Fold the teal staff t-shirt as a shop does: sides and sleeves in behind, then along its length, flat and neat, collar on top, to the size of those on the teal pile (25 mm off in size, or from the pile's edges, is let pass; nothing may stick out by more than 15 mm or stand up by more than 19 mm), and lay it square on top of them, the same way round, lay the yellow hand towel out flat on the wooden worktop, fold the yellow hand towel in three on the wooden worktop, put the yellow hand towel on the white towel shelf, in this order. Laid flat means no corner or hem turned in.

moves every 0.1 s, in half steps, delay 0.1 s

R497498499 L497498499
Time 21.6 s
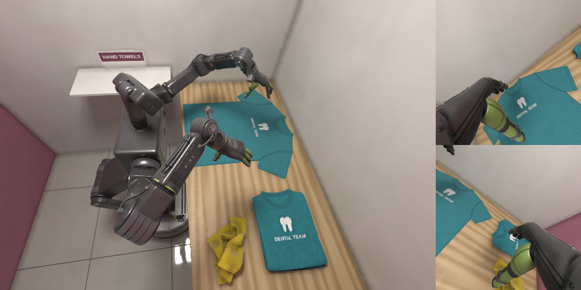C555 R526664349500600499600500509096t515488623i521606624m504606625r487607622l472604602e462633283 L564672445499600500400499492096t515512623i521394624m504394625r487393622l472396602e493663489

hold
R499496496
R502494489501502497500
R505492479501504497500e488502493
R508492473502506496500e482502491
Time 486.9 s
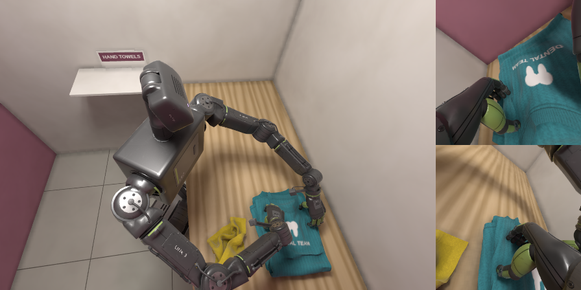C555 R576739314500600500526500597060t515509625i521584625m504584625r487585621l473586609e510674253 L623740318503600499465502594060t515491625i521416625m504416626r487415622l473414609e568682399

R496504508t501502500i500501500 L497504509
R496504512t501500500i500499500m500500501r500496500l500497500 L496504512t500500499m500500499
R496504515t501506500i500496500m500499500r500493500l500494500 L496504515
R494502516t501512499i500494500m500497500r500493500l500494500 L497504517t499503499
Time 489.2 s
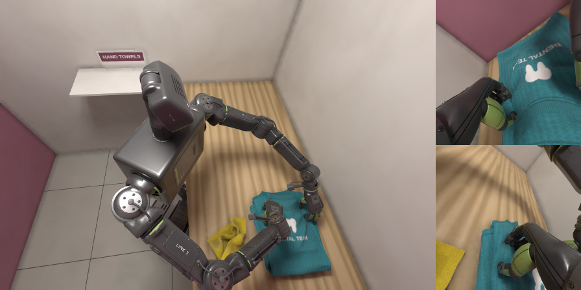C555 R576739319500600499526500596043t515515624i521572625m504573625r487568621l473570609e511674255 L623740323503600499465502593032t516474623i521427625m504426625r487429622l473427609e567683404

Rm500499500r500499500 Lt500501500i500503500m500503500r500504500l500504500
Rl500499500 Lr500503500l500503500
Lt499502500r500503500l500503500
Ri500501500
hold
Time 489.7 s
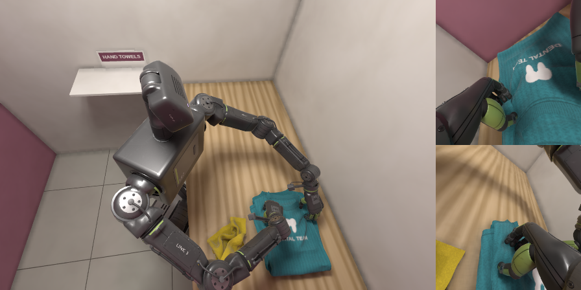C555 R576739319500600500526500597043t515515624i521571625m504573625r488567621l473569610e511674255 L623740323503600499465502593032t516476624i521428626m504429625r487435622l473433609e567683404

Lt500502501
Li500501500
hold
Li500502500m500502500l500501500
Lr500501500
R496500501 L498500504
R496492501 L498494504t500501500l500501500
R497484502 L498484504
R497472502t500503500 L497472502r500501500
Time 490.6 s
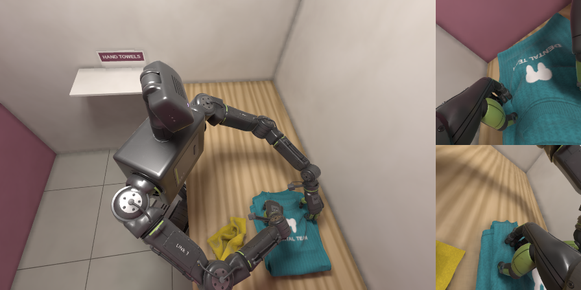C555 R575738319500600500526501597041t515516624i521572625m504573625r488567621l473569610e511674254 L623739323502600499465502594031t516476624i521429626m504430625r487435622l472434609e567682405

R496464501t500502500i500499500 L497462502m500501500
R492458498t500500501i500504500m500504500r500506500l500507500 L498456501i500501500
R483458497t500492500i500512500m500512500r500513501l500517500 L499454503t499508500i501491500m500491500r500489500l500487500
R472460498r500513500 L501456504t499514500i501485500m500485500r500482500l500482500
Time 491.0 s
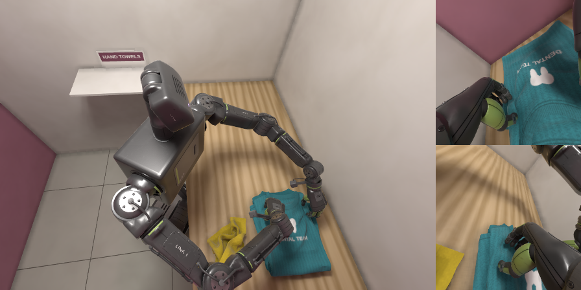C555 R574730319500600499526501597045t515516625i521576625m504577625r487573622l472576610e511670252 L623731324503600499465502594033t515478624i521429626m504430625r487435622l472432609e568679407

R465464495r500512500 L502460506m500486500
R463470496t500497500l500503499e485480474 L503466508t500508500r500488499l501492500
R464476498e484484477 L503472508l500496500
R470484499e490488485 L500480507l500497500
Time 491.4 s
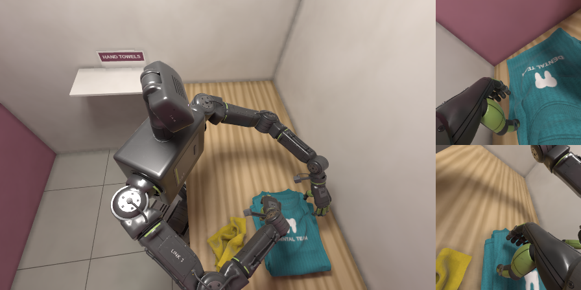C555 R566723318500600499526501597060t515509624i521584625m504584625r487584622l472586609e507665246 L624723326503600499465502594060t515490624i522416626m504416625r487416621l473415610e569676408

R479490497 L499486503r500499500
R489494498
hold
L497498499
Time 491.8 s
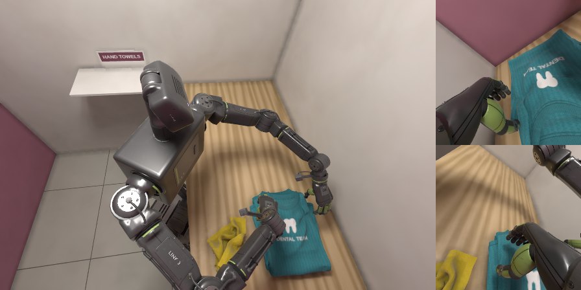C555 R564722318500600499526501597060t515509625i521584625m504584625r487584622l472587609e506664244 L625722326503600499465502594060t515490624i522415626m504416625r487415621l472413609e570675409

hold
R494498499502502499500 L499496503
R492496496502504499500 L500494507500498500500
R487494492500508500500 L503490515501496502500
R483492490500512500500 L507488522502494503500
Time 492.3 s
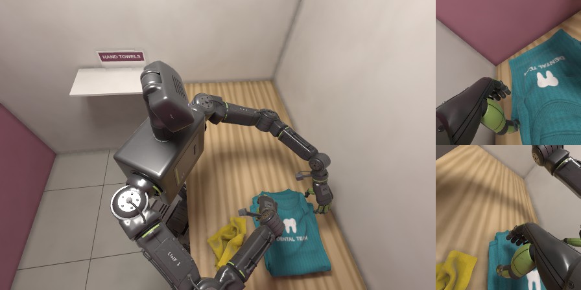C555 R563722317500600500529500596060t515509625i521584625m504584625r487584622l472587609e504664243 L625722328502600499463501593060t515490624i522415626m504416625r487415621l472413609e570675410

R478490486500516500500 L512484528504494502500
R473488482500520500500 L514482534504492502500
R470486481500522500500 L516482538504490502500
R472486480500522500500 L517482539504490502500
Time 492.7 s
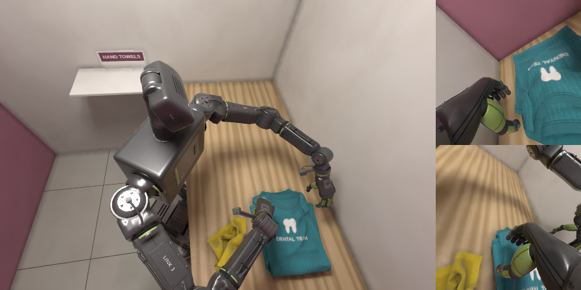C555 R558720314500600500543500590060t515509625i521584625m504584625r487584622l472587609e499661237 L629718335500600502458498591060t515490624i522415626m504416625r487415621l472413609e570673412

R473488482503520501500 L516480538504492502500
R474490484501518502500 L513482533502492503500
R478490486500514500500 L511486527501494502500
R484492491500510500500 L506490520503496501500
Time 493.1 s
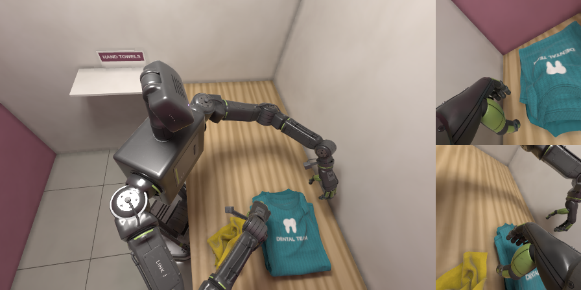C555 R553718310500600500555499584060t515509625i521584625m504584625r487584622l472587609e493659232 L633715342498600504453496588060t515490624i522415626m504416625r487415621l472413609e570670415

R489494495500508500500 L503492512
hold
R496498498
hold
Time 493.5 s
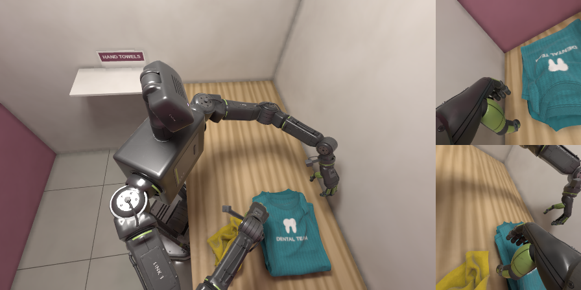C555 R552717309500600500558500582060t515509625i521584625m504584625r487584622l472587609e492659231 L633715344497600505452495588060t515490624i522415626m504416625r487415621l472413609e570670416

hold
L496498498501494502500t500509500i499491500m500491500r500491500l500493498e502492496
L496498498501488502500t500521499i499483500m500479500r500481500l500484494
L497496495501484504500t500521499i500483499m500479500
L497498492502480506500l500489495
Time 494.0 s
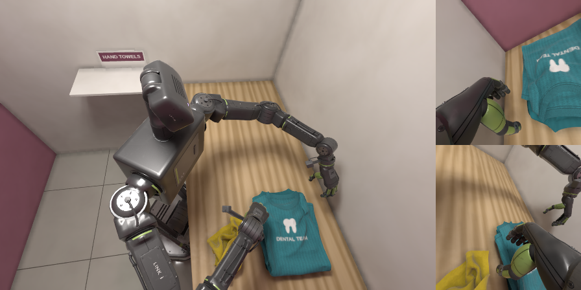C555 R552717310500600500558500582060t515509625i521584625m504584625r487584622l472587609e492659231 L633715344495600505446493584094t515508624i521400626m504398625r487399622l472400605e570669415

L497498488502476506500i500494499r500494500
L495500486505472507500
L495502486505470507500
L495502486503468508500
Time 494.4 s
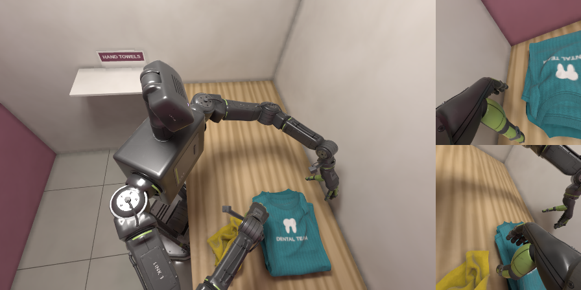C555 R552717310500600500558500582060t515509625i521584625m504584625r487584622l472587609e492659231 L633715341489599506432488573096t515512623i521395624m504394625r487393622l472396602e571668412

L494504485503468508500
L494504485503470508500
L496506483503470508500
L497508485505470507500
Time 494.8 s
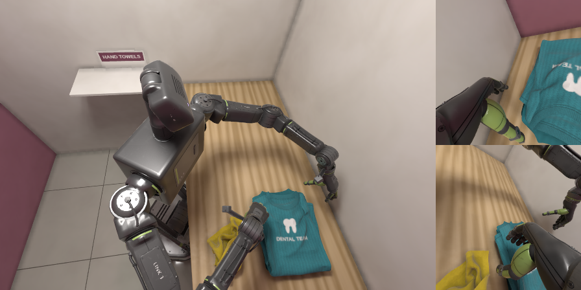C555 R552717310500600500558500582060t515509625i521584625m504584625r487584622l472587609e492659231 L632717338482598505418482555096t515513623i521396625m504394625r487393622l472395602e572668407

L496508483505470507500
L496508483503470508500
L496510483504470509500
L498512482504468509500
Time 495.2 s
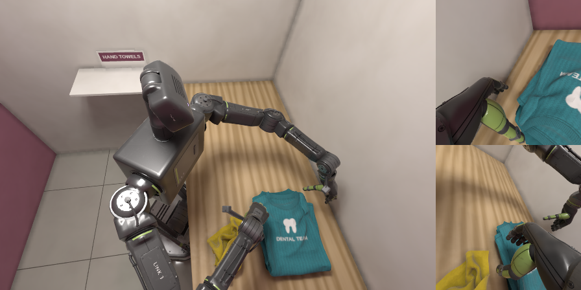C555 R552717309500600500558500582060t515509625i521584625m504584625r487584622l472587609e492659231 L631719334475597502409475534096t515513623i521396625m504394625r487393622l472395602e572668400

L496512481503468508500e502494457
Re503494501 L495514482503470508500
L496522481503476508500
L496532476502480506500
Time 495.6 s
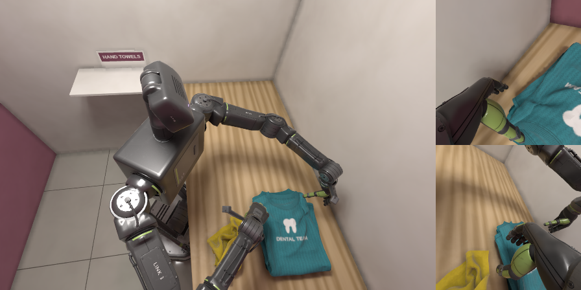C555 R552717309500600500558499582060t515509625i521584625m504584625r487584622l472587609e492658231 L631723330468595498406468511096t515513623i521396625m504394625r487393622l472395602e572668391

L496544476500482507500
L498552479500482507500
L497548488501488504500
R498498501 L495536496499494503500
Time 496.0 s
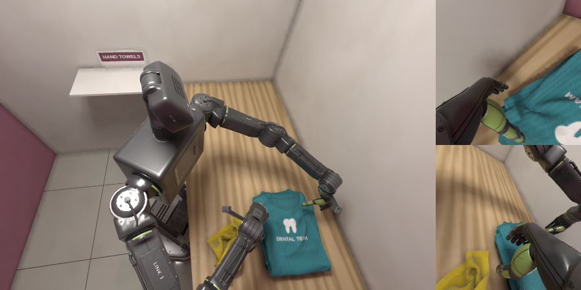C555 R552717309500600501558499582060t515509625i521584625m504584625r487584622l472587609e492658231 L630734324463593494407463498096t515513623i521396625m504394625r487393622l472395602e570671381

L494526502
L494518502
L496508501
hold
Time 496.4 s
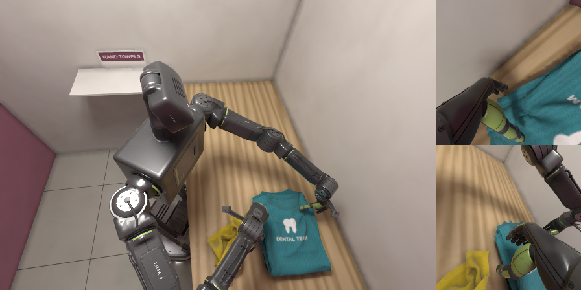C555 R552717309500600500558499582060t515509625i521584625m504584625r487584622l472587609e492658231 L630739325462592493408462497096t515513623i521396625m504394625r487393622l472395602e569673379

hold
hold
L495496503
L492496503
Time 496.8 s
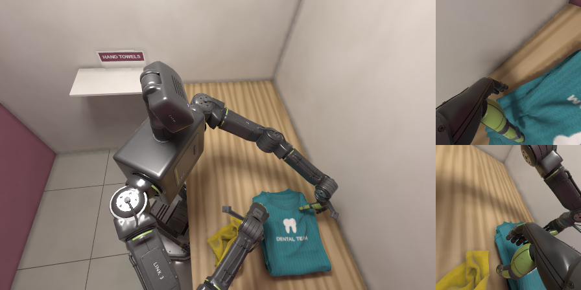C555 R552717309500600501558499582060t515509625i521584625m504584625r487584622l472587609e492658231 L630739324462592493408462497096t515513623i521396625m504394625r487393622l472395602e569673380

L491498501
L488498501500498500500
L484496499
L483496500
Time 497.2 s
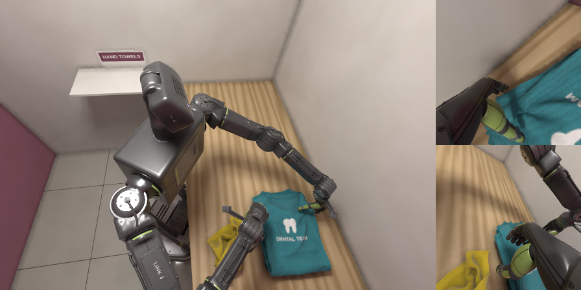C555 R552717309500600501558499582060t515509625i521584625m504584625r487584622l472587609e492658231 L628739324462592493408462496096t515513623i521396625m504394625r487393622l472395602e569674382

L484496501500498500500
L484496501
L484496499500498500500
L484496499
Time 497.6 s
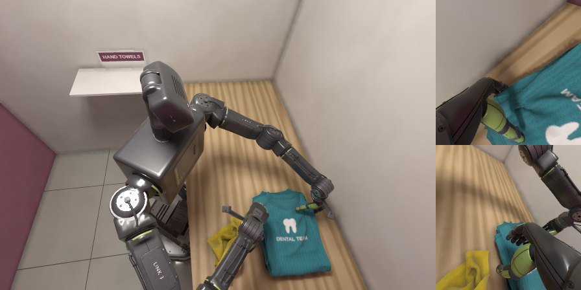C555 R552717309500600500558499582060t515509625i521584625m504584625r487584622l472587609e492658231 L625739324463592493408462495096t515513623i521396625m504394625r487393622l472395602e569675385

L484494499500498500500
L484494499
L484494499500498500500
L484494501500498500500
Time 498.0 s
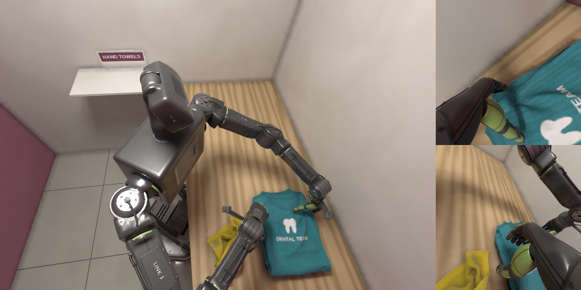C555 R552717309500600501558499582060t515509625i521584625m504584625r487584622l472587609e492658231 L622738323463593492408462493096t515513623i521396625m504394625r487393622l472395602e569676387

L486494500500498500500
L487496499500498500500
L489496498
hold
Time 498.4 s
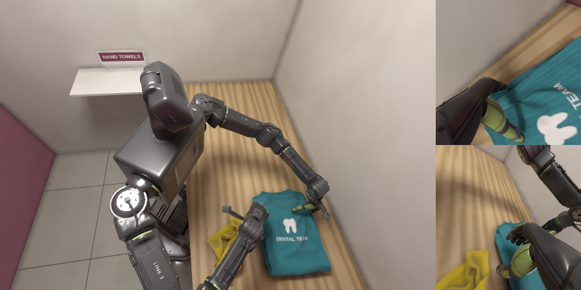C555 R552717309500600500558499582060t515509625i521584625m504584625r487584622l472587609e492658231 L620737323463593492408463492096t515513623i521396625m504391625r487393622l472395602e570676388

Lm501503501
L496498501
Lm501504501
L496498501
Lm500505501
hold
Lm500505501
hold
Lm500505501
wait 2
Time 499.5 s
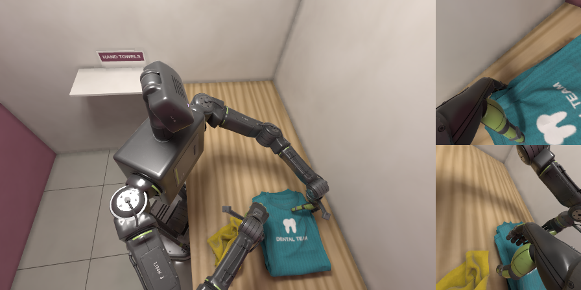C555 R552717309500600500558499582060t515509625i521584625m504584625r487584622l472587609e492658231 L620737323463593492408463492096t515513623i521396625m504394625r487393622l472395602e570676389

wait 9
Lm501503500
hold
hold
hold
Lm500502500
hold
hold
Lm500501500
hold
Lm500501501
Lm500500501
hold
hold
hold
hold
Lm499500500
hold
hold
hold
hold
hold
hold
hold
hold
Lm501500499
hold
hold
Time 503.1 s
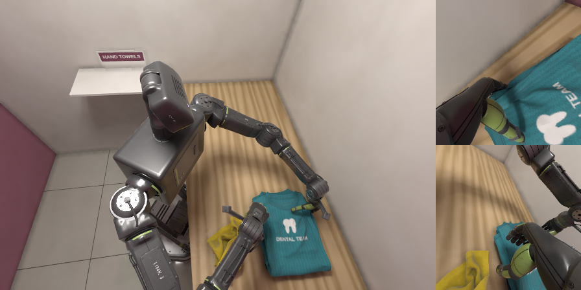C555 R552717309500600500558499582060t515509625i521584625m504584625r487584622l472587609e492658231 L620737323463593492408462492096t515512623i521396625m504394625r487393622l472395602e570676388

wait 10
Lm500500501
hold
Lm499500501
hold
Lm499501500
hold
Lm500502500
hold
hold
hold
hold
hold
hold
hold
Lm500502501
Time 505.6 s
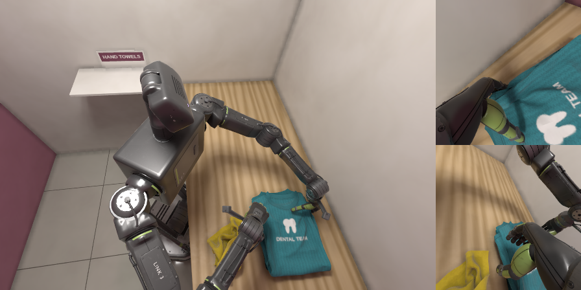C555 R552717309500600500558499582060t515509625i521584625m504584625r487584622l472587609e492658231 L620737323463593492408462492096t515512623i521396625m504394625r487393622l472395602e570676389

hold
hold
hold
Lm500502500
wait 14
Lm501501500
hold
hold
hold
hold
Lm499500500
hold
hold
hold
hold
hold
Lm500499500
hold
hold
hold
hold
hold
hold
hold
hold
Lm500501500
hold
hold
hold
hold
Lm501501500
hold
hold
hold
hold
hold
hold
hold
Lm499500500
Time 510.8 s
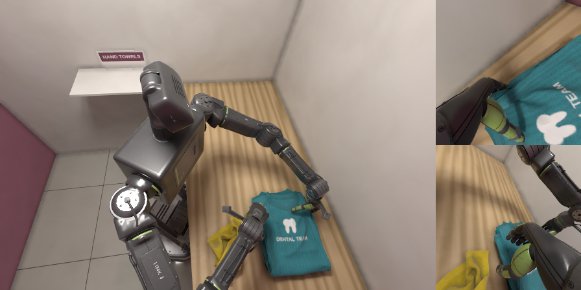C555 R552717309500600500558499582060t515509625i521584625m504584625r487584622l472587609e492658231 L620737323463593492408462492096t515512623i521396625m504393626r487393622l472395602e570676389

Lm499500501
hold
hold
Lm500501500
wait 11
Lm501501500
hold
hold
hold
Lm500501500
hold
hold
hold
hold
hold
Lm499501500
hold
hold
hold
hold
hold
hold
hold
hold
Lm501501500
L503496501
L508494502
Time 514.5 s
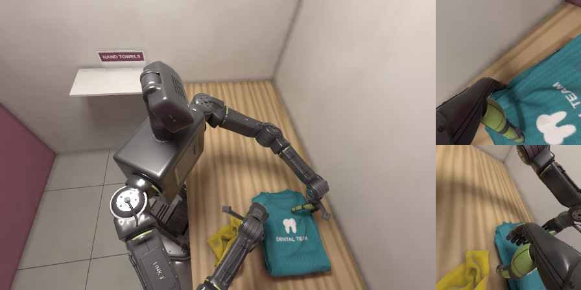C555 R552717309500600500558499582060t515509625i521584625m504584625r487584622l472587609e492658231 L620737323463593492408462492096t515512623i521396625m504394625r487393622l472395602e570676388

L514492503m500499500
L518490505
L519482506499506498500
L517474508499514496500
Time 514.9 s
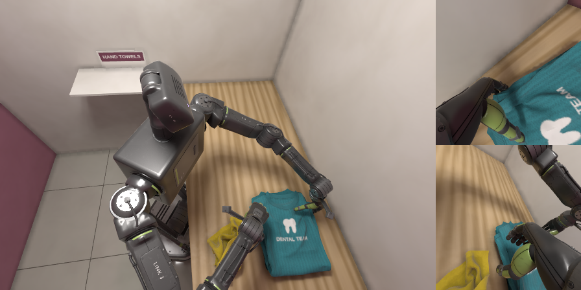C555 R552717309500600501558499582060t515509625i521584625m504584625r487584622l472587609e492658231 L624735324463593492408462494096t515512623i521396625m504394625r487393622l472395602e570674386

L513468513499516496500e508478509
L508464516501516497500
L505462518499518496500
L502464518499518496500
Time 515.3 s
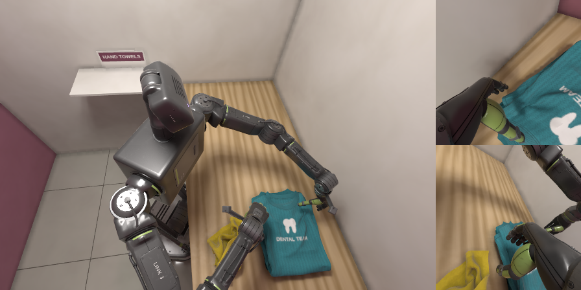C555 R552717309500600501558499582060t515509625i521584625m504584625r487584622l472587609e492658231 L627728327465594497406465506096t515512623i521396625m504394625r487393622l472395602e572670390

L501466519499518496500
L500466517498520494500
L498468518498520494500
L498468518498520494500
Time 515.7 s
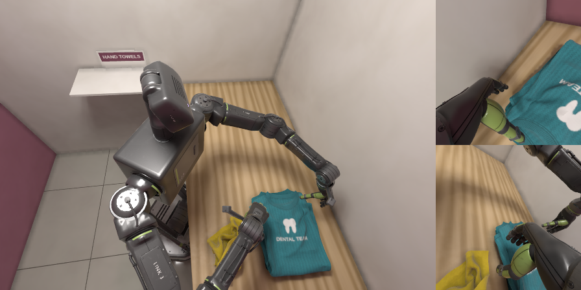C555 R552717309500600501558499582060t515509625i521584625m504584625r487584622l472587609e492658231 L628721331470595501407470522096t515512623i521396625m504394625r487393622l472395602e572668397

L497470517498518494500
L497474514499514496500
L496482512499512496500
L497486509501508497500
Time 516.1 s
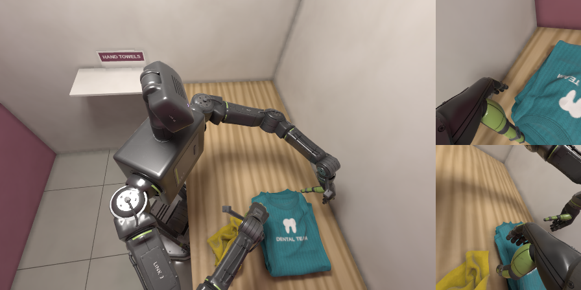C555 R552717310500600500558499582060t515509625i521584625m504584625r487584622l472587609e492658231 L628716334473596503409474531096t515512623i521396625m504394625r487393622l472395602e573667403

hold
hold
hold
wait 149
R501498504500504500500t500506500i500495500m500493500r500495500l500494500 L496494505499506498500t500488502i500507501m500508501r500507500l500505503
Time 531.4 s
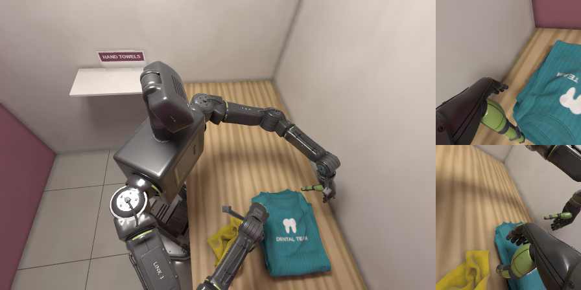C555 R552717310500600500558500582060t515509625i521584625m504584625r487584622l472587609e492658231 L628716334473596504409474533096t515512623i521396625m504394625r487393622l472395602e573667403

R505498511500506500500m500490500 L495492513498510497500t500483502i500512501m500513501r500512500l500509505
R510500518500510500500i500495500m500495500r500495500l500494500 L494490523498514494500m500512500r500512500
R513500523500514500500t500504500i500495500m500495500r500495500l500495500 L493488529498520494500t500489500m500511500r500512500l500509504
R516498528500518500500t500504500i500495500r500495500 L491486533497526492500t500491500i500506499m500511500r500512500l500510503
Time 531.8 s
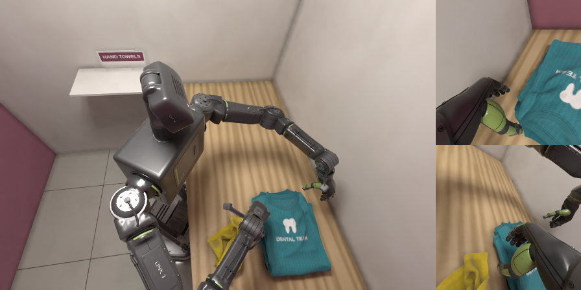C555 R554717312500600501563500578048t515515625i521579625m504577625r487579622l472580609e495658234 L627714338477597505412477541075t515496625i521408626m504406626r487405622l472404607e572667410

R520498533500520500500t500504500 L490486538496528491500t500490500i500509500m500512500r500512500l500511502
R520500533499520498500t500504499 L488486542496530491500t500489500i500510500m500512500r500512500l500513501
R519502531499520498500t501513498i500493499m500496499 L487488541496530491500t500491500i500510500m500511500r500510500l500510500
R519500531500522500500t500501500i500499500m501500500 L485490539498530489500t500498500i500510500m500505500r500505500l500505500
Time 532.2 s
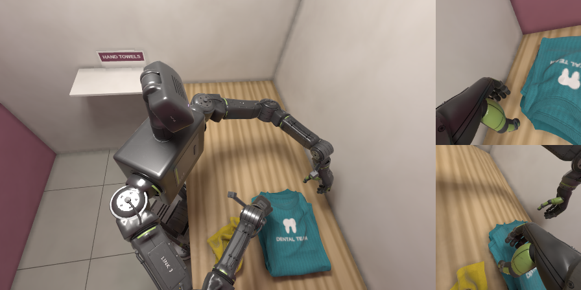C555 R559718320500600500575500566037t515521624i521573625m504574625r487575622l472577609e502660239 L626712348486599507423485562048t515484625i521419626m504422626r487422622l472420609e569667422

R518500529500522500500i500501500m500501500 L485492539498530489500t500498500i500505500m500504500r500504500l500503500
R516502528499520498500e528508530 L484494540497530492500t500498499m500502499
R515504526499520498500t500497500e526504528 L484496540497530495500t501486498i500506499m500505499
R515506526500522500500 L478498539495530496500t500496499i500504499m500502499e479494544
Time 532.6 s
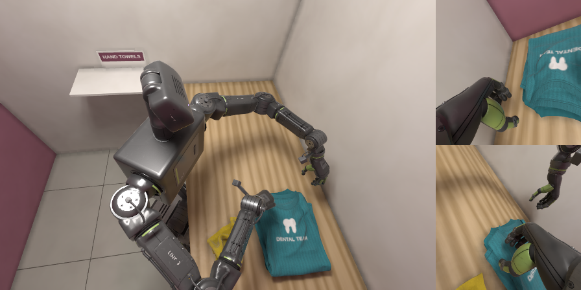C555 R563718325500600500583500555039t515520624i521574625m504574625r487575622l472577609e508662245 L623711355494600507436491576041t515481624i521424626m504426625r487425622l472423609e565667432

R515508526500522500500 L473500538495530496500t500502500i500501500m500499500
R514508524500520500500 L465500538496530498500
R514512524502520499500 L458502538497532499500
R514516524501520497500 L453502537494532499500
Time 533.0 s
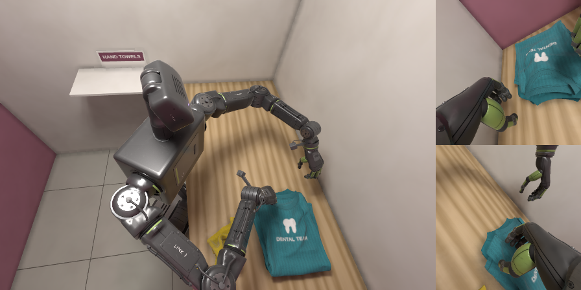C555 R568721332500600500592500539040t515519624i521574625m504574625r487575622l472577609e513665253 L617711365498600504458496591040t515480624i521426626m504426625r487425622l472423609e559666442

R511516524499520498500 L452504535494530499500
R511514519499518498500 L454504532497526499500
R508512516500514500500 L458504527497524499500
R507510510500512500500 L467502520497518499500
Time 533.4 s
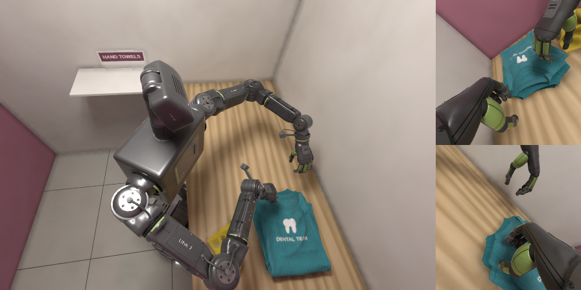C555 R571724336501600500596500527040t515519624i521574625m504574625r487575622l472577609e516669259 L608713372499600501476499597040t515481624i521426626m504425625r487425622l472423609e553665450

R503506508502508499500 L477502513499512498500
R499502503 L486500505500506500500
hold
R497498499499500498500
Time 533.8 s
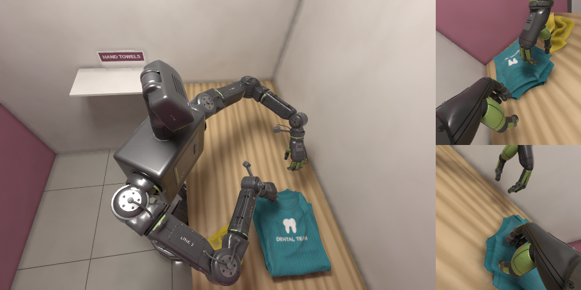C555 R572726338500600501597499523040t515519624i521574625m504574625r487575622l472577609e516671261 L604713374500600500483500599040t515481624i521426626m504425625r487425622l472423609e551664452

L497498499
R497498499
hold
R504502499501496502500
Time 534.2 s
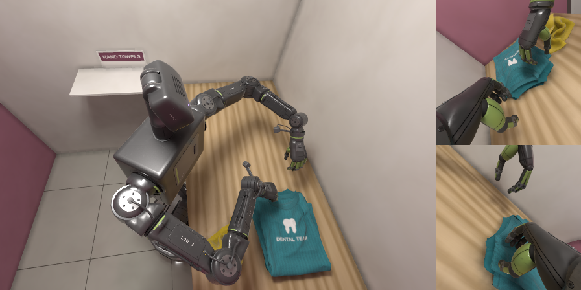C555 R572726338501600500597499522040t515519624i521574625m504574625r487575622l472577609e517671261 L604713374500600500483500599040t515481624i521426626m504425625r487425622l472423609e551664452

R512506499503492501500
R518512502503490501500
R521518503503486501500
R521526503506480501500
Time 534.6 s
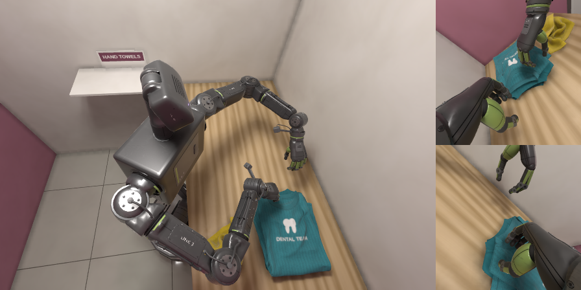C555 R576729338500600502595500530040t515519624i521574625m504574625r487575622l472577609e517672262 L604713374500600500483500599040t515481624i521426626m504425625r487425622l472423609e551664452

R518530502506478501500
R510530500506484501500
R500526500503492501500
R496520498
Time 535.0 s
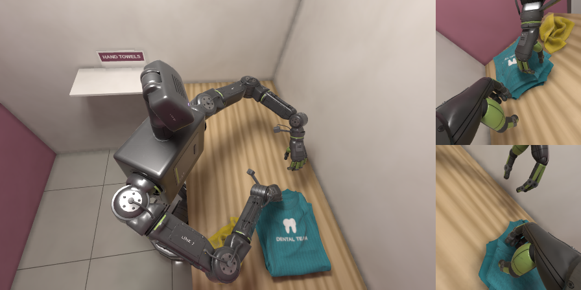C555 R579735339498600505591500541040t515519624i521574625m504575625r487575622l472577609e516674263 L604713374500600500483500599040t515481624i521426626m504425625r487425622l472423609e551664452

R497514499
R497508499
hold
hold
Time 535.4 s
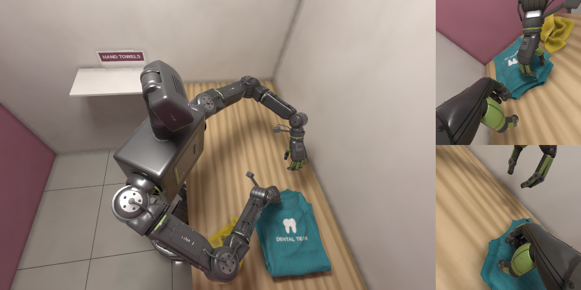C555 R579738339498600505591500542040t515519624i521574625m504575625r487575622l472577609e516676263 L604713374500600500483500599040t515481624i521426626m504425625r487425622l472423609e551664452

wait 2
R497500499
R497504499
R497506499
R497504499
